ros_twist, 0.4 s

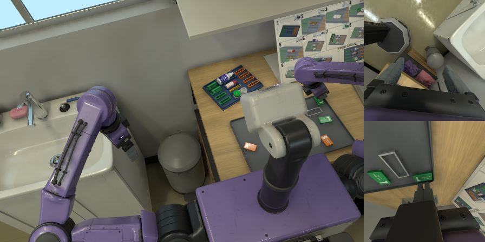R 477 -424 842, 0 -50 -86, 100 1 0, 4. L 340 340 1082, 1 0 -100, 86 50 0, 93. Base. Camera -155 168 1827, 58 -2 -82, -23 -96 -14

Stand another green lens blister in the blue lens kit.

right_twist: {linear: {x: 0.000, y: 0.000, z: -0.029}, angular: {x: 0.00, y: 0.00, z: 0.00}}
right_gripper: {position: 0.007}
left_twist: {linear: {x: 0.000, y: 0.000, z: 0.000}, angular: {x: 0.00, y: 0.00, z: 0.00}}
left_gripper: {position: 0.093}
cmd_vel: {linear: {x: 0.000, y: 0.000}, angular: {z: 0.000}}
